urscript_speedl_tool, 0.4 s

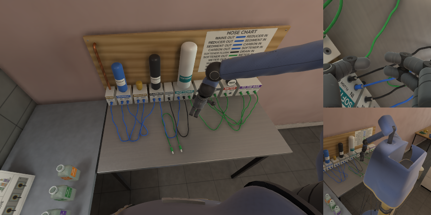R 222 767 602, -2 97 26, -42 23 -88, 25, tips 0 -24 159, 15 23 160, -15 24 159. Base. Head -9 51. Camera 892, 0 78 63, 100 0 0

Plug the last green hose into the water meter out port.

speedl(in_tool([-0.046, 0.161, -0.026, -0.29, -0.23, -1.40]), a=5)
rq_move(213)
set_thumb([0.000, 0.000, 0.000])
set_index([0.000, 0.000, 0.000])
set_middle([0.000, 0.000, 0.000])
set_base([0.000, 0.000, 0.000])
set_head([0.00, 0.00])
